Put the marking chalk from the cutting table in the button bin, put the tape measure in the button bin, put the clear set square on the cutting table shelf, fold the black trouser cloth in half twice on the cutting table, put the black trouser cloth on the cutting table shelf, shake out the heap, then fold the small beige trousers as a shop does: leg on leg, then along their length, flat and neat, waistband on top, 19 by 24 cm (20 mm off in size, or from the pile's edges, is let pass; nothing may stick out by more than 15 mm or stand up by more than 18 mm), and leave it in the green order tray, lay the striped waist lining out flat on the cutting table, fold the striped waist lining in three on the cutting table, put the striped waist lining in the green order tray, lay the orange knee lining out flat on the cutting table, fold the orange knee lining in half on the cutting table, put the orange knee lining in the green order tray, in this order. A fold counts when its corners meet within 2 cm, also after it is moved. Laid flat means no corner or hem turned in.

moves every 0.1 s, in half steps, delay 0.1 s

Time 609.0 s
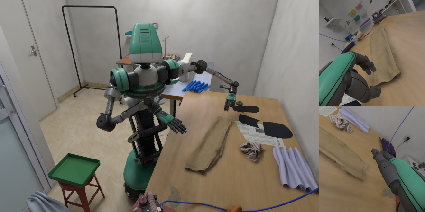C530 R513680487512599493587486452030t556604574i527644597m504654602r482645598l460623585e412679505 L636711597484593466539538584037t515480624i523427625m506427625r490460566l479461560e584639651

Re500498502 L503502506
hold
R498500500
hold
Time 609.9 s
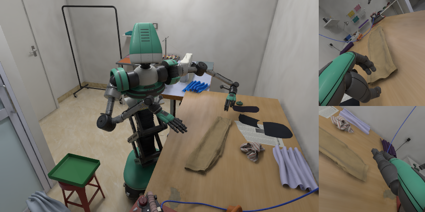C530 R513681488513599493587486452030t556604574i527644597m504654602r482645598l460623585e413679505 L636712598483593467540537584037t515480624i523427625m506427625r490460566l479461560e585643649

Le487534507
Le486538505
L500498500500500498500e486536505
Le486540501
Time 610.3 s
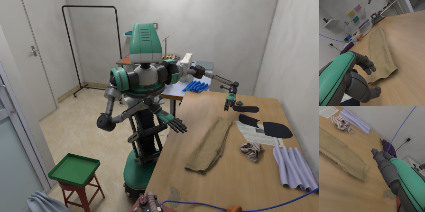C530 R513681488513599493587486452030t556604574i527644597m504654602r482645598l460623585e413679506 L636712598483593466540537584037t515480624i523427625m506427625r490460566l479461560e582650651

Le487546495
Le489544491
Le491542489
Le490540485
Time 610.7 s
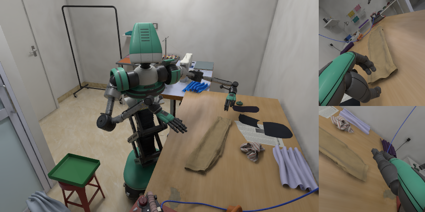C530 R513681488513599493587486452030t556604574i527644597m504654602r482645598l460623585e413679506 L636712598484593466540537583037t515480624i523427625m506427625r490460566l479461560e579659650

Le492536483
hold
hold
hold
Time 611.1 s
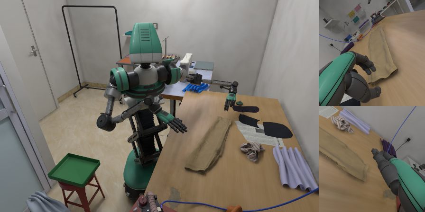C530 R513680488513599493587486452030t556604574i527644597m504654602r482645598l460623585e413679506 L636712598484593466540537583037t515480624i523427625m506427625r490460566l479461560e577666648

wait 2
L502498504
L503496510500500498500
L503494514502500496500
L504492520501502494500
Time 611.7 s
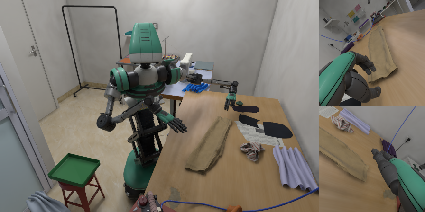C530 R513680488513599493587486452030t556604574i527644597m504654602r482645598l460623585e413679506 L637711600485593466541537584037t515480624i523427625m506427625r490460566l479461560e578666648

L507486525501502492500
L509484531503504490500
L512480535503504488500e500480516
L512476539504506485500e502476518
